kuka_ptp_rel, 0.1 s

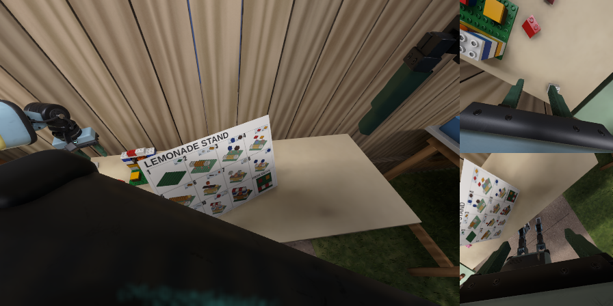R joints 129 33 -63 112 -58 116 -89, 337 -142 1253, 0 0 -100, 0 -100 0, 110. L joints 80 95 -85 85 -85 65 -145, 314 670 872, 0 0 -100, -72 70 0, 50. Torso joints 463. Base. Head 20 52. Camera 148 26 1373, 58 21 -79, 34 -94 0

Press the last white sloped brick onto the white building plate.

L: PTP_REL {A1 -0.90, A2 -1.18, A3 -0.73, A4 -4.36, A5 2.08, A6 -1.12, A7 -3.79}
